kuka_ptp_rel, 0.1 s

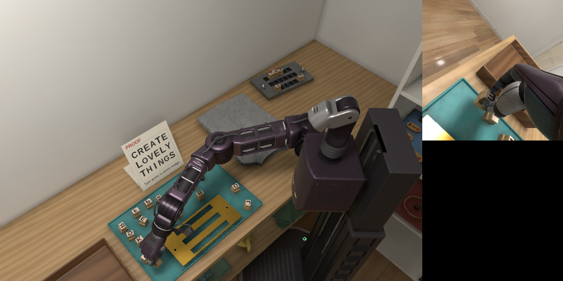R joints 85 -7 -91 57 77 -52 15, 563 211 87, 0 -1 -100, 61 79 0, 5, tips 13 27 104, 13 54 105, 6 37 55, -8 35 49, -18 34 45. Torso joints 592. Base. Camera 384 696 1246, 1 -65 -76, -100 -3 1

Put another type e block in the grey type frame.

PTP_REL {A1 0.51, A2 2.54, A3 0.51, A4 2.54, A5 0.32, A6 -0.65, A7 -0.16}
GRIP(0.0)
